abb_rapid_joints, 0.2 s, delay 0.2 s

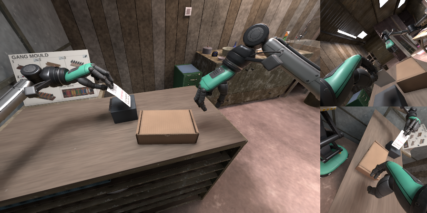R joints 83 40 -55 91 98 -97 -45, 496 -137 155, 2 -19 -98, -9 98 -19, 31, tips 15 24 124, 23 69 126, 6 69 125, -10 40 66, -21 39 60. L joints 41 60 -17 89 138 -67 -67, 526 244 201, 23 -69 -68, -22 65 -73, 0, tips 15 -40 123, 24 -51 125, 6 -53 125, -10 -43 56, -22 -42 51. Torso joints 240. Base. Head 6 32. Camera 146 9 423, 77 8 -63, 10 -100 -1
T_ROB_R: MoveAbsJ [82.7,40.4,-55.2,91.1,98.1,-96.8,-44.9], vmax, fine, tool0;
T_ROB_R: g_MoveTo 30.5;
T_ROB_R: Set_thumb [14.9,23.8,124.4];
T_ROB_R: Set_index [23.5,69.2,125.7];
T_ROB_R: Set_middle [6.0,69.4,125.3];
T_ROB_R: Set_ring [-9.7,40.1,65.9];
T_ROB_R: Set_little [-21.5,39.4,59.6];
T_ROB_L: MoveAbsJ [41.2,59.9,-16.8,89.2,138.3,-67.2,-66.9], vmax, fine, tool0;
T_ROB_L: g_MoveTo 0.0;
T_ROB_L: Set_thumb [15.1,-40.4,123.4];
T_ROB_L: Set_index [23.6,-51.1,124.7];
T_ROB_L: Set_middle [5.8,-52.6,124.6];
T_ROB_L: Set_ring [-10.5,-42.8,55.9];
T_ROB_L: Set_little [-22.0,-41.7,51.1];
Set_torso [239.9];
Set_base [0.0,0.0,0.0];
Set_head [5.7,31.6];

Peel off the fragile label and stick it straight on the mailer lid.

T_ROB_R: Set_thumb [14.9,24.0,124.4];
T_ROB_R: Set_index [23.5,68.8,125.2];
T_ROB_R: Set_middle [6.0,69.3,125.3];
T_ROB_R: Set_ring [-9.7,40.2,66.0];
T_ROB_R: Set_little [-21.5,39.5,59.3];
T_ROB_L: MoveAbsJ [40.8,59.9,-22.2,105.5,132.9,-53.2,-58.9], vmax, fine, tool0;
T_ROB_L: Set_thumb [15.4,-47.8,120.9];
T_ROB_L: Set_index [22.5,-46.1,123.2];
T_ROB_L: Set_middle [5.6,-49.2,122.9];
T_ROB_L: Set_ring [-10.2,-42.5,56.0];
T_ROB_L: Set_little [-21.2,-40.8,51.9];
Set_head [5.6,31.6];
